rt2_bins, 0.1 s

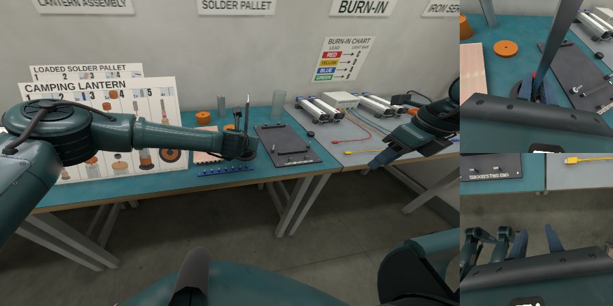R 331 -458 891, 17 4 -98, 17 -99 -1, 36. L 570 -160 841, 76 -42 -49, -50 -87 -2, 17. Base. Camera 113 -15 1170, 75 -14 -64, -18 -98 0

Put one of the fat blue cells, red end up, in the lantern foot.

0 128 128 128 128 128 128 172 128 128 127 128 128 128 226 128 128 128
